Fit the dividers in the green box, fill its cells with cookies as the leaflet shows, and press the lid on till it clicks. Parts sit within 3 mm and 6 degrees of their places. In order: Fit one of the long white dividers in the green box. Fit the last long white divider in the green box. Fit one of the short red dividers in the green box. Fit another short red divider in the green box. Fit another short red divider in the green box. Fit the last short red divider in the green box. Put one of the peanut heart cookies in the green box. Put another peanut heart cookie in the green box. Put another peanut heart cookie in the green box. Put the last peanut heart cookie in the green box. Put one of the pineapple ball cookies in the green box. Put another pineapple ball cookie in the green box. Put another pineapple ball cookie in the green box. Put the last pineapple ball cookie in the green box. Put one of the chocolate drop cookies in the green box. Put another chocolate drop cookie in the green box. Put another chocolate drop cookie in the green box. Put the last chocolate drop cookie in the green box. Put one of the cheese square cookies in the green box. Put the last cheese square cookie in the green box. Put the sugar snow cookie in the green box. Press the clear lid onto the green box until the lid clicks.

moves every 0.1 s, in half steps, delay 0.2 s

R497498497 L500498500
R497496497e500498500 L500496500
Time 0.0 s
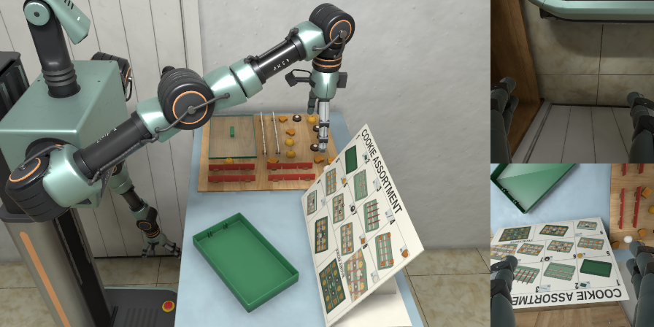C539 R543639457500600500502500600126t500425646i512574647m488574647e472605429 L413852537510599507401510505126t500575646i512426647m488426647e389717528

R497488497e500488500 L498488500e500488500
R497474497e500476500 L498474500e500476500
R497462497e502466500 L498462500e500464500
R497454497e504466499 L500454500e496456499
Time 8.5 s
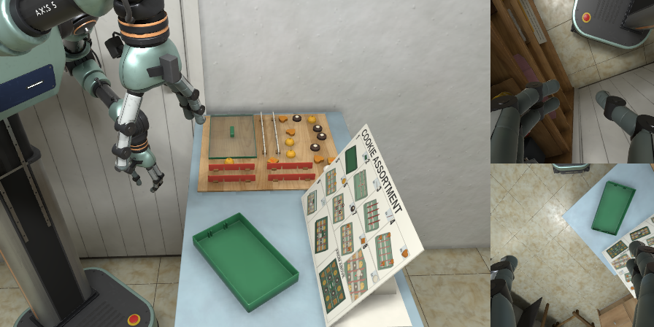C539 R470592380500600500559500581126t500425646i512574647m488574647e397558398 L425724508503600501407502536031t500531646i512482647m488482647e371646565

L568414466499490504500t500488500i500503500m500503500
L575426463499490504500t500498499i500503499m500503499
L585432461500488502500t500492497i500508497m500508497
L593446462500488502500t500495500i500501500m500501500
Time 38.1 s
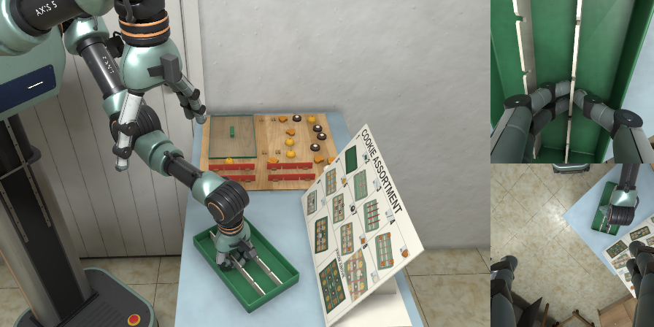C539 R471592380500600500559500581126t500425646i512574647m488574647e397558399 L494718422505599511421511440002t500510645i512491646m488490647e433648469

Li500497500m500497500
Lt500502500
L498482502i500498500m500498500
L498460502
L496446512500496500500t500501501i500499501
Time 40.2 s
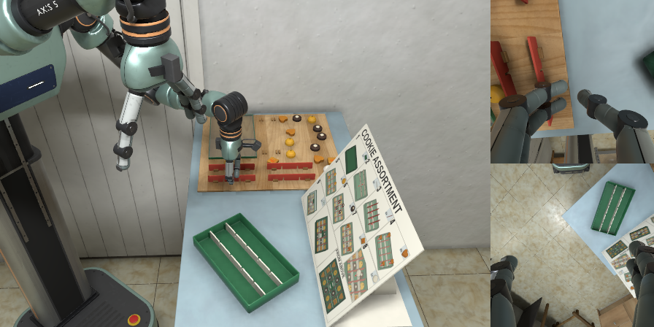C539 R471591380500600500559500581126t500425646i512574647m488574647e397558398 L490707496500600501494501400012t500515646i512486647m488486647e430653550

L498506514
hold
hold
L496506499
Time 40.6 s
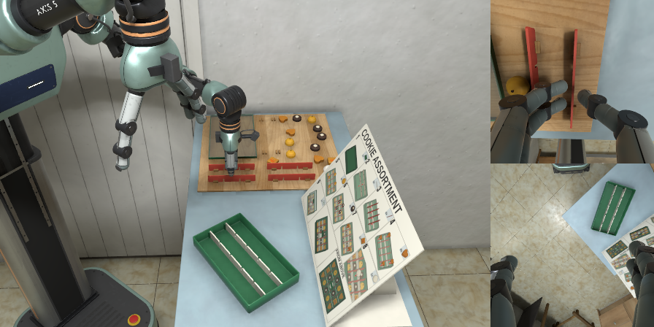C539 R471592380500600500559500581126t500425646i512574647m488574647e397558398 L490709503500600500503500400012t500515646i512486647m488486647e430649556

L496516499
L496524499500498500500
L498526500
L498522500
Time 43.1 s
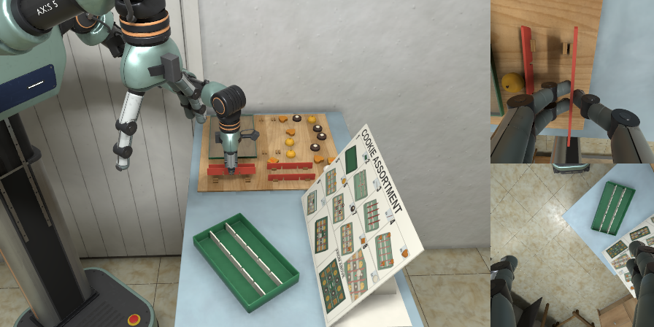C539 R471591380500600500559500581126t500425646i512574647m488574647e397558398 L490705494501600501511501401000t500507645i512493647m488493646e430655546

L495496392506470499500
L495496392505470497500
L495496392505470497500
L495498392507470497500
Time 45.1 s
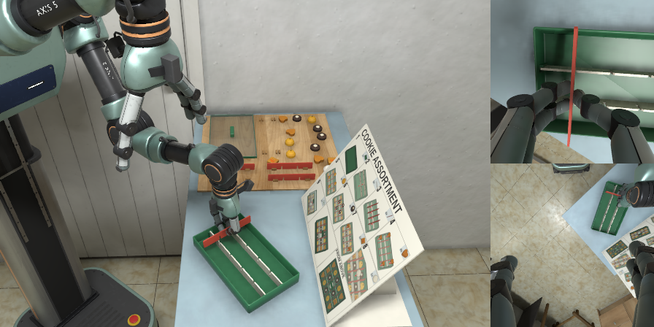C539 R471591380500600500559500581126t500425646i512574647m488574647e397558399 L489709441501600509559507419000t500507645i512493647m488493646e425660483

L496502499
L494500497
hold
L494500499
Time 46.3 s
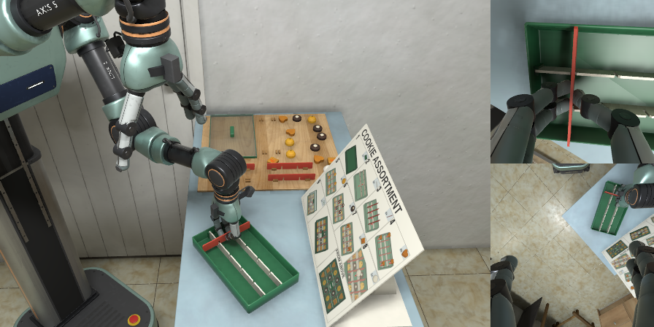C539 R471591380500600500559500581126t500425646i512574647m488574647e397558399 L488714440497600506558507419000t500507645i512493647m488493646e426660485

L500508500
L498508502
L498510502
L498508502
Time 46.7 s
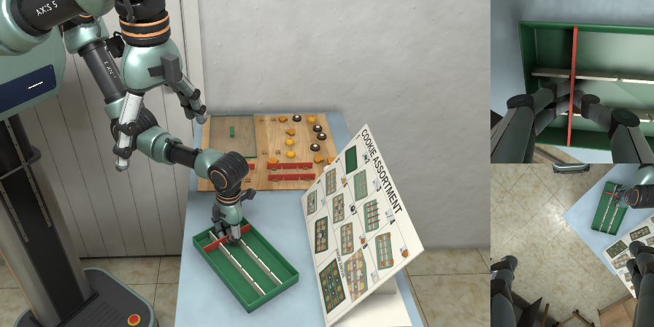C539 R471591380500600500559500581126t500425646i512574647m488574647e397558399 L489716441496600506558507419000t500507645i512493647m488493646e427660485

L498506500
L498504500
hold
hold
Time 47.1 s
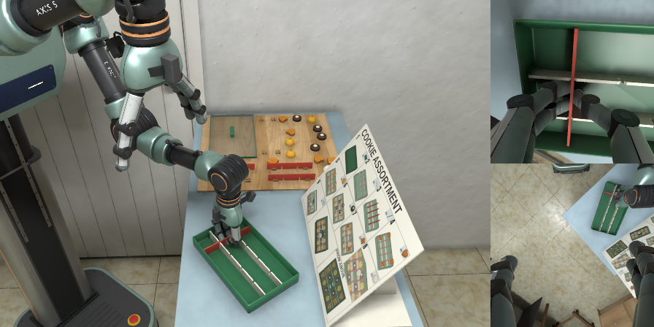C539 R471591380500600500559500581126t500425646i512574647m488574647e397558399 L489717441496600506558507419000t500507645i512493647m488493646e427660485

hold
Lt500484492i500515493m500512494
Lt500494498i500505498m500504499
Lt500501500i500499500m500499500
Lt500502500i500498500m500498500
Lt500503500i500497500m500497500
Lt500504500i500496500m500496500
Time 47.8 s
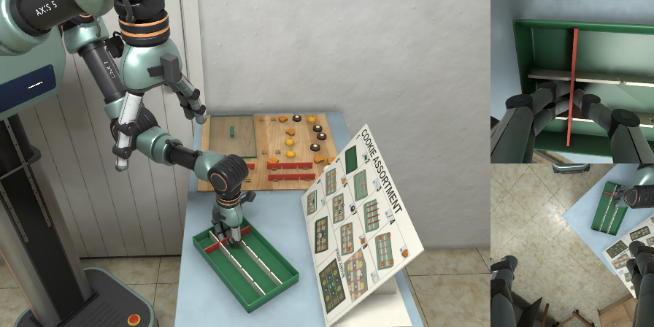C539 R471591380500600500559500581126t500425646i512574647m488574647e397558399 L489717441496600506558507419001t500509645i512491647m488491646e427660485

Lt500506500i500495500m500495500
Lt500504500i500497500m500498500
Lm500499500
Lt500501500
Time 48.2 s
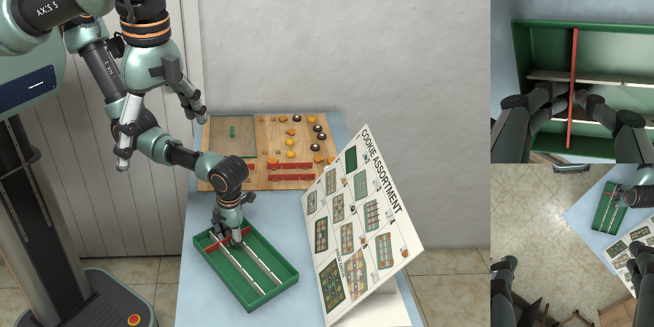C539 R471591380500600500559500581126t500425646i512574647m488574647e397558399 L489718441496600506558507419011t500514645i512486647m488486646e427660485

L498494502
L498478500
L498458502
L498446514500502500500
L497448532500506500500i500501500
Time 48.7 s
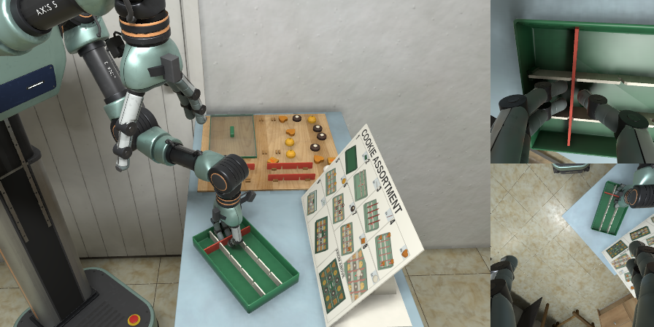C539 R471591380500600500559500581126t500425646i512574647m488574647e397558399 L489715441496600506558507419011t500515645i512486647m488486646e427660485

L498462562498514500500t500496499i500504499m500502500
L498478589498520500500t500499500i500501500m500501500
L497490607498524500500t500496499i500503499m500502499
L496494613498526498500t500501500i500499500m500500501
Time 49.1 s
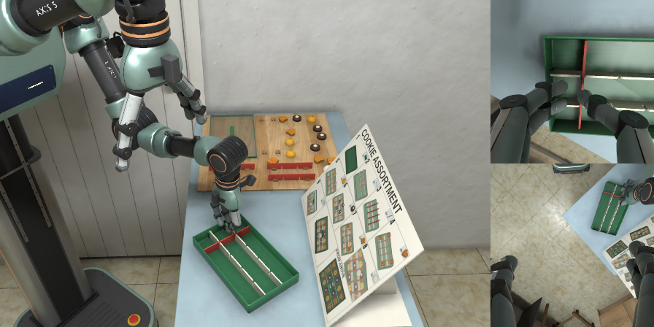C539 R471591379500600500559500581126t500425646i512574647m488574647e397558399 L489706449497600505553506415009t500513645i512488647m488487646e427663495

L496498613498526500500
L496498613498526500500m500500501
L498498611498524500500
L498500611498524500500
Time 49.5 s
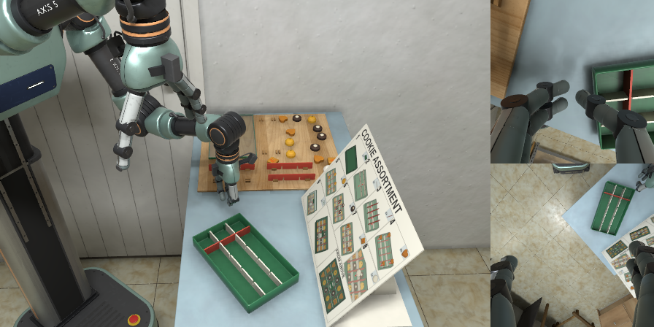C539 R471591380500600500559500581126t500425646i512574647m488574647e397558399 L489706472498600504537504407009t500513645i512488646m488487647e427664520

L498500615496526499500
L496498611496526499500
L495500609496524499500
L496504603498524500500
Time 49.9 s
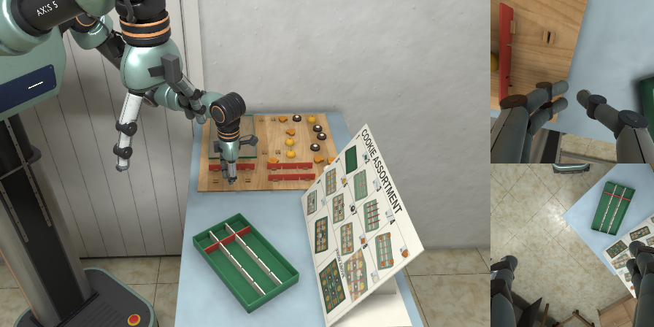C539 R471592380500600500559500581126t500425646i512574647m488574647e397558398 L489706495500600502519502402009t500514645i512488647m488488647e430653551

L497510579498518500500
L497514554498512500500
L498510526
L499502508500502500500
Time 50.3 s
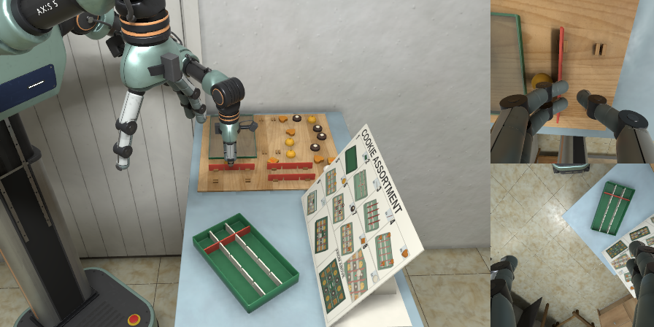C539 R471591380500600500559500581126t500425646i512574647m488574647e397558398 L489708515500600500504500400009t500514645i512488647m488488647e432633569

hold
hold
L496506501
L498514502
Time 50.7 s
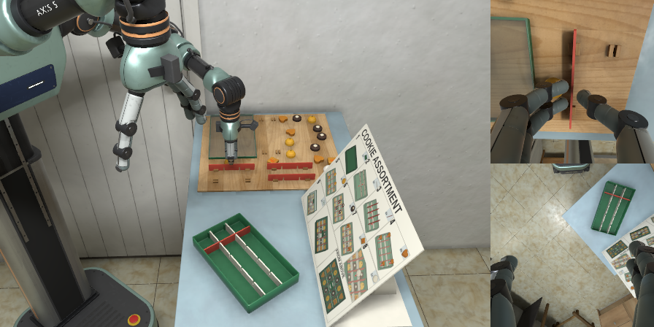C539 R471592380500600500559500581126t500425646i512574647m488574647e397558398 L489709516500600500503500400009t500514645i512488647m488488647e432632570

L498522500
L498524500
L498518500
L498512500
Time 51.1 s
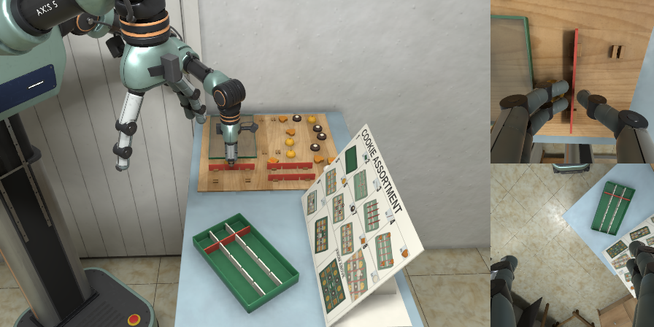C539 R471591380500600500559500581126t500425646i512574647m488574647e397558398 L489713516500600500503500400009t500514645i512488647m488488647e430637568

hold
Lm500499500
hold
Lt500496501i500505500m500505500
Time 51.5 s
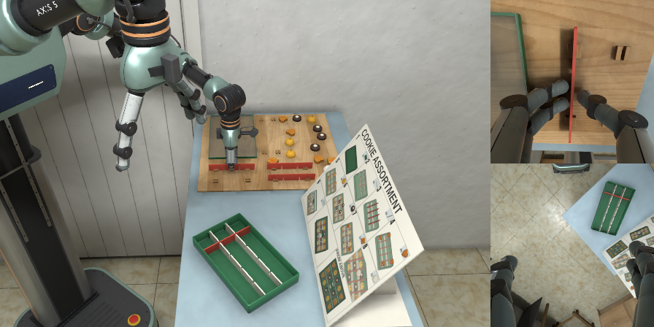C539 R471592380500600500559500581126t500425646i512574647m488574647e397558398 L489715516500600500503500400009t500514645i512488647m488488647e429639566

hold
L496498499t500496500i500505500m500506500
Lt500494500i500505500m500505500
Lt500495498i500503499m500504498
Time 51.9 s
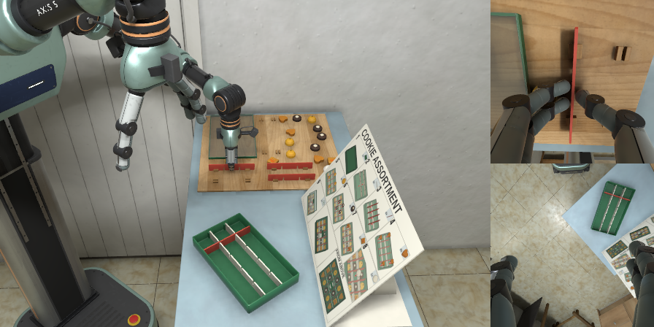C539 R471592380500600500559500581126t500425646i512574647m488574647e397558398 L489715516500600500503500400002t500511646i512491647m488492647e429639566

Lt500487493i500509495m500510494
Lt500480488i500515492m500516491
Lt500479487i500517491m500518491
Lt500479488
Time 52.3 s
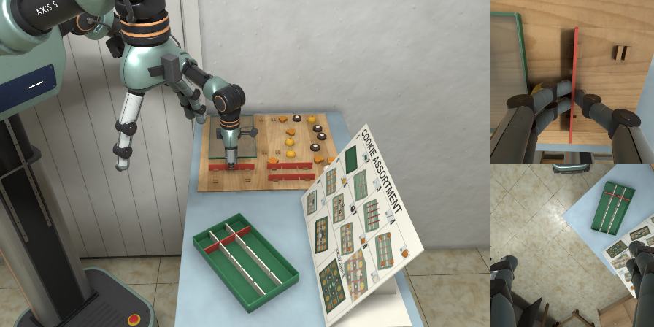C539 R471592380500600500559500581126t500425646i512574647m488574647e397558398 L489715516500600500503500400000t500508645i512493646m488493646e429639566

L498486500
L498466500t500480489
L499452492500506500500
L498450477500520500500
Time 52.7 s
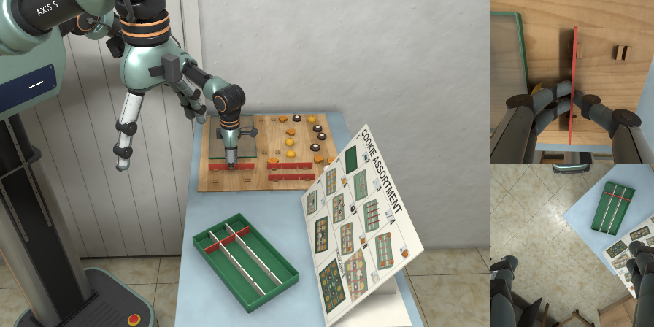C539 R471592380500600500559500581126t500425646i512574647m488574647e397558398 L489714516500600500503500400000t500507644i512493646m488493646e430637568

L501456456502538500500
L502470436502554498500
L503482419502566498500
L503492417503570496500
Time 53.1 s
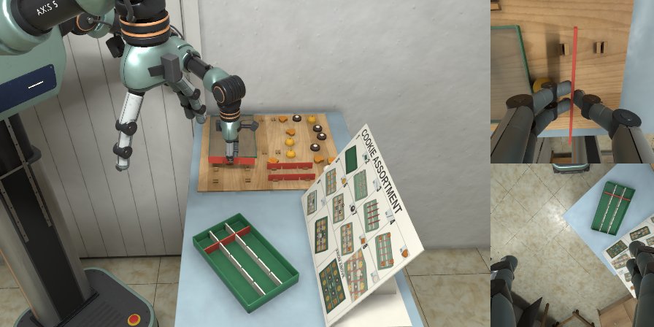C539 R471591380500600500559500581126t500425646i512574647m488574647e397558398 L490704508501600501478501402000t500507645i512493646m488494646e432641563

L504496415503572496500
L503498417503572496500
L504496415501574496500
L504496415501574496500
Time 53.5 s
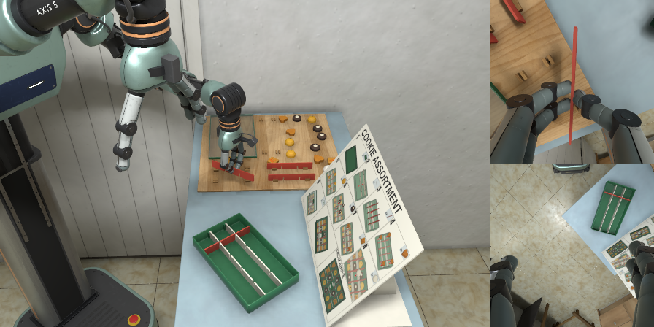C539 R471592380500600500559500581126t500425646i512574647m488574647e397558398 L491704493503600501439503421000t500507645i512493646m488494646e430657542

L504498415501574494500
L504498415501574494500
L504498415499574496500
L504496415499574496500
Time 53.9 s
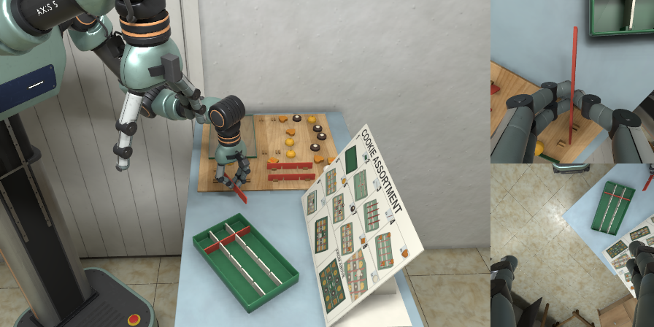C539 R471592380500600500559500581126t500425646i512574647m488574647e397558398 L492704474506600499406506468000t500507645i512493646m488494646e427664522

L504498415499574496500
L503498417499574496500
L503498417496574497500
L506498416496574497500
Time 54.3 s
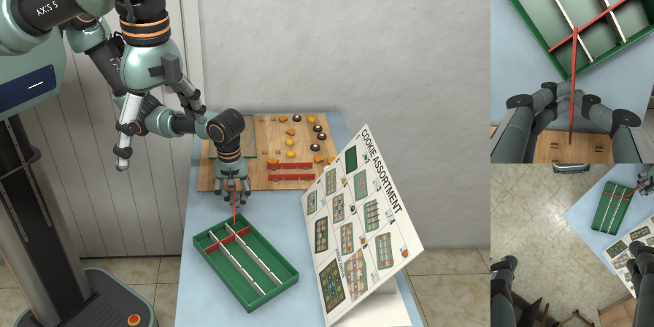C539 R471591380500600500559500581126t500425646i512574647m488574647e397558399 L493704458507600495401507512000t500507644i512493646m488494646e427665505

L505500418496572497500
L505502418496570497500
L503506432496560497500
L502510450496546497500
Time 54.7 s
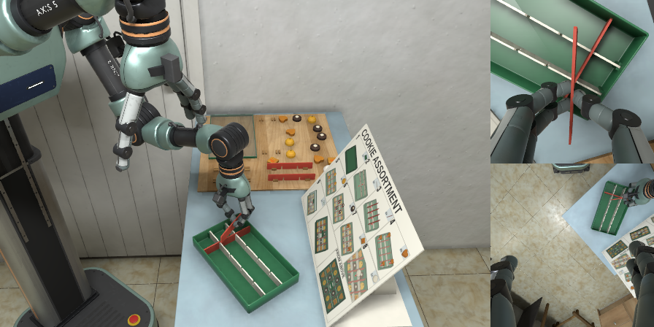C539 R471591380500600500559500581126t500425646i512574647m488574647e397558399 L495704439504599490424510564000t500507644i512493646m488494646e429661491

L501508470498530498500
L498504486
hold
hold
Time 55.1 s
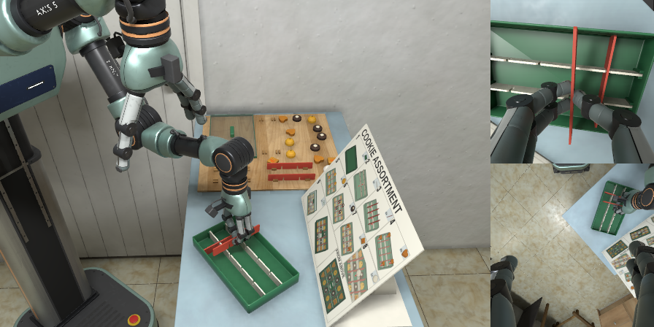C539 R471591380500600500559500581126t500425646i512574647m488574647e397558399 L495706431502599488441511580000t500507644i512493646m488494646e430659485

hold
L498500500500500502500
L498504498501502504500
L500504498503502505500
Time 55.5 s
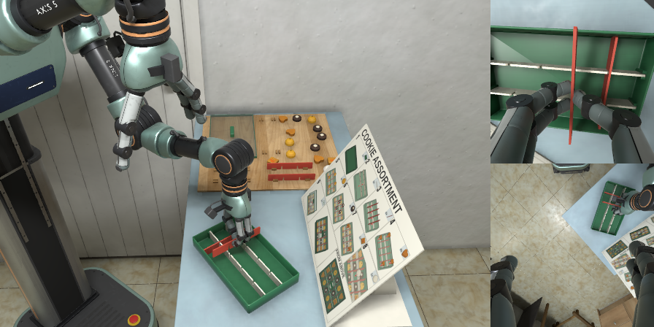C539 R471591380500600500559500581126t500425646i512574647m488574647e397558399 L495707431501599488441511580000t500507644i512493646m488494646e430659485

L500506498
L498504498
L496506499
L498506502
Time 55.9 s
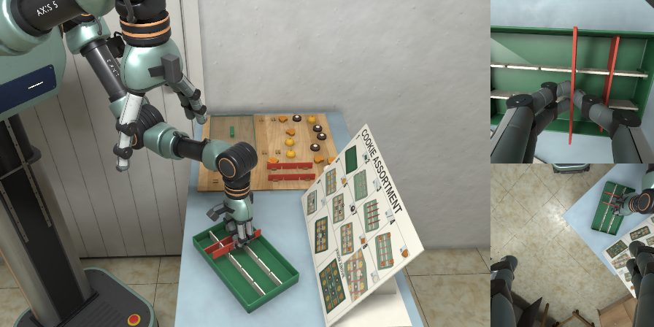C539 R471592380500600500559500581126t500425646i512574647m488574647e397558399 L496708431499599489442508581000t500507644i512493646m488494646e432658484

L499504504
L501500504
L502498502
L500500502t500481490i500518491m500518491
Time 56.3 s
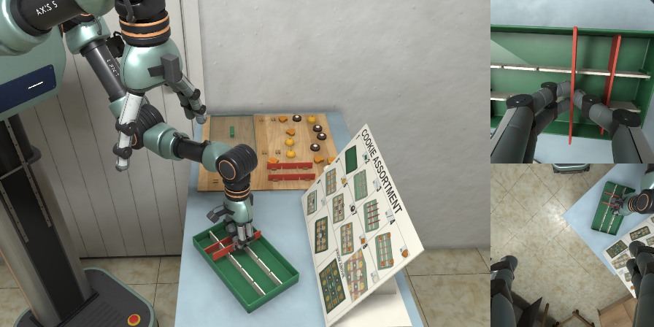C539 R471591380500600500559500581126t500425646i512574647m488574647e397558399 L496709431499599489442508581000t500507644i512493646m488494646e432658485

L500502502500502498500
L498506502502502498500
L496508499503500496500
L496510499503500496500
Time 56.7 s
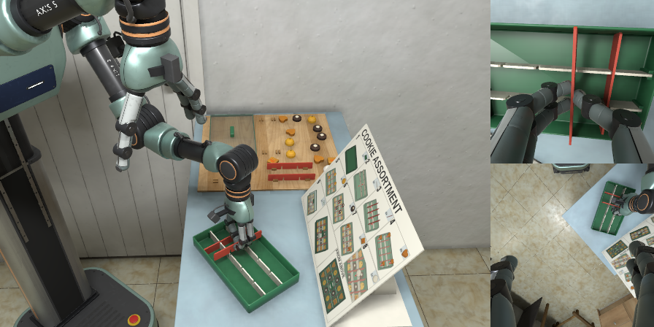C539 R471591380500600500559500581126t500425646i512574647m488574647e397558399 L496711431500600490442508581000t500508645i512494646m488494646e432658485

L496510499503500494500
L496510499503500494500
L494510499503500494500
L494510499
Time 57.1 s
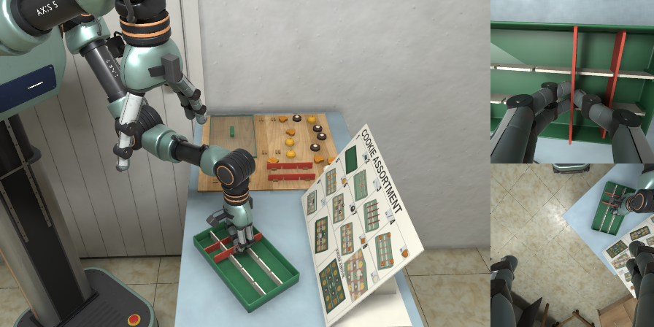C539 R471591380500600500559500581126t500425646i512574647m488574647e397558399 L496713431503600492443509581000t500508645i512494646m488494646e430658484

L496510499
L498510500
L498510500
L498506500
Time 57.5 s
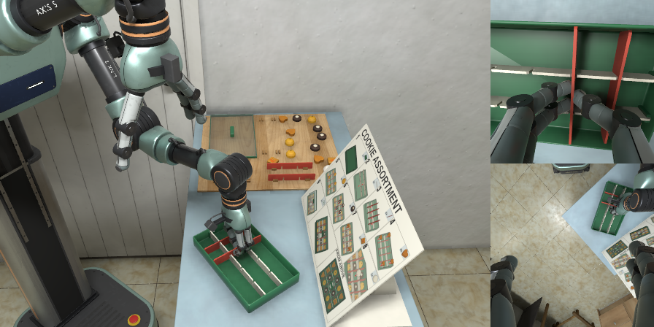C539 R471591380500600500559500581126t500425646i512574647m488574647e397558399 L496715431504600493443509582000t500508645i512494646m488494646e429659484

L496506499
hold
L496502501
hold
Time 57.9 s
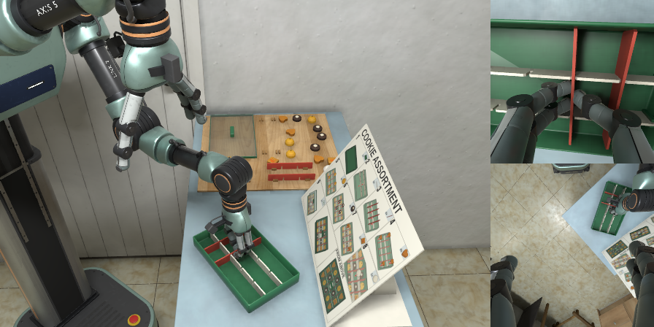C539 R471591380500600500559500581126t500425646i512574647m488574647e397558399 L496717431505600492443509582000t500508645i512494646m488494646e429659484

hold
L498498500
hold
hold
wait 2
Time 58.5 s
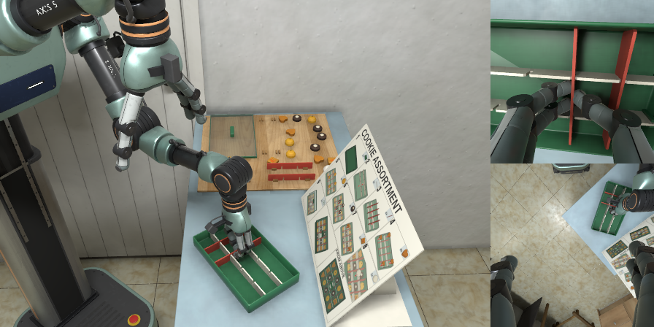C539 R471591380500600500559500581126t500425646i512574647m488574647e397558399 L496717431504600493443509582000t500508645i512494646m488494646e429658483

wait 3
Lt500486493i500513494m500513494
Lt500496498i500504498m500504498
Lt500501500i500499500m500499500
Lt500502500i500498500m500498500
Lt500503500i500497500m500497500
Lt500504500i500496500m500495500
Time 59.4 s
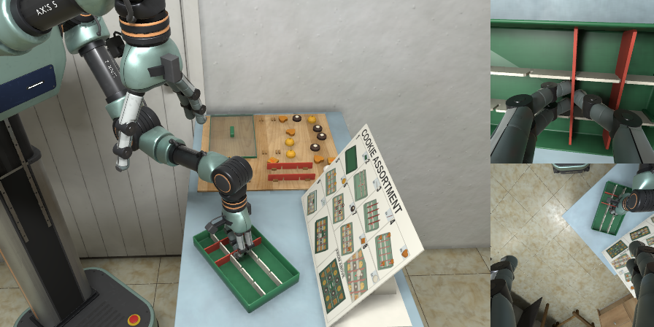C539 R471591380500600500559500581126t500425646i512574647m488574647e397558399 L496717431504600492443509582002t500510645i512492646m488492646e429658483

Lt500505500i500495500m500495500
Lt500503500
L498492502
L498474502
L497456506
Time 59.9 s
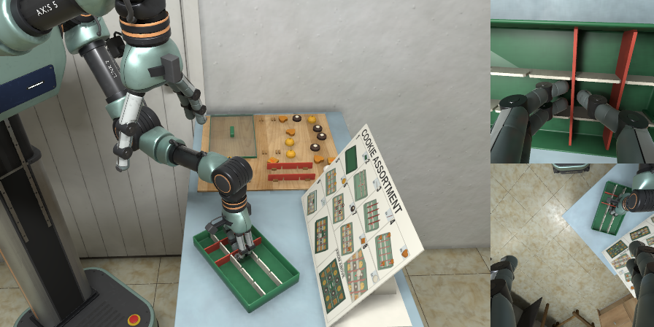C539 R471591380500600500559500581126t500425646i512574647m488574647e397558399 L496717431504600492443509582011t500515645i512487646m488487646e429658483

L498448522502502500500
L503454547502504500500
L506468578502508500500
L509480605502510502500
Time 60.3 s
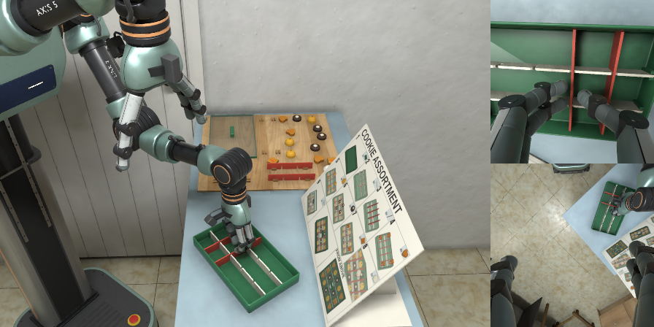C539 R471591379500600500559500581126t500425646i512574647m488574647e397558399 L496709434504600493444508582011t500515645i512486646m488487646e429659486

L509492617502510502500
L511496619504512503500
L509500617504512503500
L510498615502512500500
